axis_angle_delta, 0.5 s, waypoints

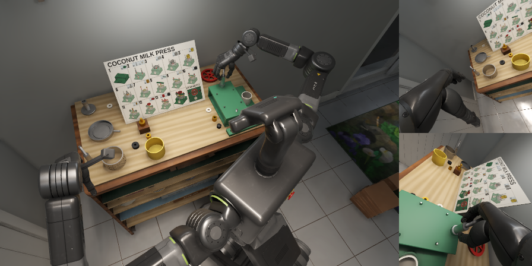R 455 -375 153, 0 0 -100, 60 80 0, 24, tips 15 27 125, 23 66 125, 7 66 126, -10 40 66, -21 39 59. L 371 367 320, 0 0 -100, -98 18 0, 96, tips 15 12 123, 21 -106 124, 4 -106 125, -13 -107 122, -28 -104 102. Base. Camera -60 351 977, 37 -41 -83, -72 -69 1

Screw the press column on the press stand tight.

right position: 0.2 0.0 -0.1; rotation: 0.00 0.00 1.00 58.4; thumb: 0.0 0.0 0.0; index: 0.0 -0.1 0.0; middle: 0.0 0.0 0.0; ring: 0.0 0.0 -0.1; little: 0.0 0.0 0.0
left position: 0.1 0.0 0.0
base: 0.0 0.0 0.0
